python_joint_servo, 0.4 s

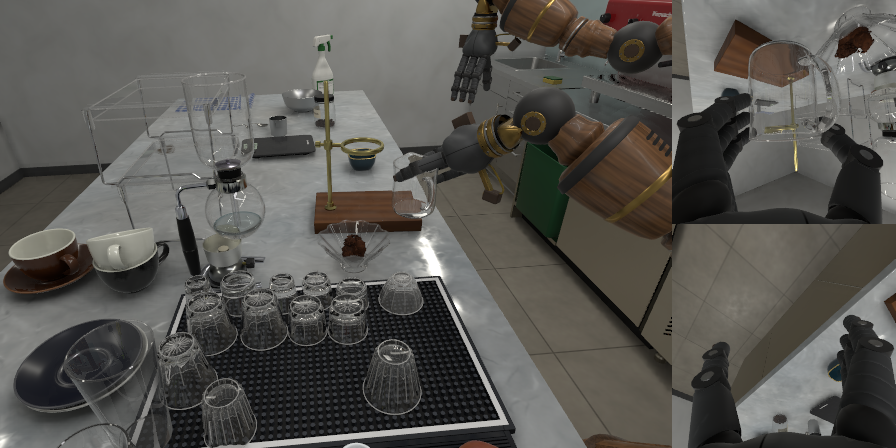R joints 53 0 61 0 -114 -90, 699 -237 215, 0 0 -100, 0 100 0, 126, tips 0 -75 145, 23 74 147, 0 74 147, -23 74 147. L joints -3 1 121 5 -63 -102, 589 224 170, 82 -7 -57, 16 98 11, 75, tips 0 47 145, 23 -44 147, 0 -45 147, -23 -42 147. Torso joints 917. Camera 242 855 468, 57 -65 -50, -76 -65 -3
right.servo_j([0.920, 0.000, 1.071, -0.001, -1.992, -1.572])
right.gripper.move(0.126)
right.move_thumb(0.000, -0.075, 0.145)
right.move_index(0.023, 0.074, 0.147)
right.move_middle(0.000, 0.074, 0.147)
right.move_ring(-0.023, 0.074, 0.147)
left.servo_j([-0.052, 0.017, 2.114, 0.088, -1.103, -1.779])
left.gripper.move(0.075)
left.move_thumb(0.000, 0.047, 0.145)
left.move_index(0.023, -0.044, 0.147)
left.move_middle(0.000, -0.045, 0.147)
left.move_ring(-0.023, -0.042, 0.147)
torso.move(0.917)

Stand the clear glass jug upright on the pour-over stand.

right.servo_j([0.918, 0.000, 1.077, -0.001, -1.995, -1.572])
left.servo_j([0.118, -0.088, 1.796, 0.001, -0.966, -1.818])
left.gripper.move(0.060)
left.move_thumb(0.000, 0.031, 0.143)
left.move_index(0.023, -0.034, 0.146)
left.move_middle(0.000, -0.035, 0.146)
left.move_ring(-0.023, -0.032, 0.146)
